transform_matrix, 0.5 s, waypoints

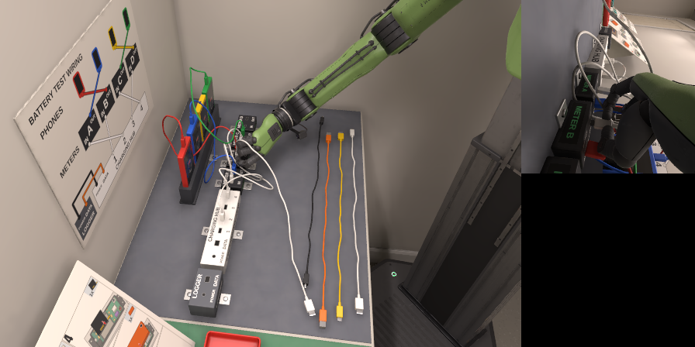R 397 -474 55, 75 -48 -44, 61 76 21, 1, tips 18 35 106, 25 57 109, 6 45 63, -10 43 56. Base. Camera 778 227 824, -38 -57 -73, -83 55 0
matrix: -0.234 0.614 0.754 0.397 0.432 0.760 -0.485 -0.474 -0.871 0.213 -0.443 0.055; gripper: 0.001; thumb: 0.018 0.035 0.106; index: 0.025 0.057 0.109; middle: 0.006 0.045 0.063; ring: -0.010 0.043 0.056
base: 0.000 0.000 0.000

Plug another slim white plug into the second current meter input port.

matrix: -0.235 0.615 0.753 0.395 0.422 0.762 -0.491 -0.476 -0.876 0.202 -0.438 0.050; gripper: 0.000; thumb: 0.019 0.047 0.100; index: 0.021 0.046 0.102; middle: 0.006 0.045 0.062
